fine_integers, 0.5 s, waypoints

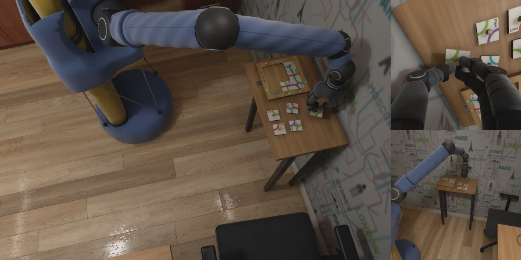R 689 -850 856, 1 -1 -100, -77 64 -2, 1, tips 0 -12 177, 15 14 179, -15 9 177. Base. Camera 5 -1180 1994, 14 38 -91, 89 -45 -5
68894,-85000,85619,-13284,28370,-204,59,0,-1157,17695,1517,1444,17901,-1517,861,17712,0,0,0

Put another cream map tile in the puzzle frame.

68227,-71554,85607,-3141,31244,17,0,0,-658,17495,1517,744,17601,-1517,762,17712,7,-2,1
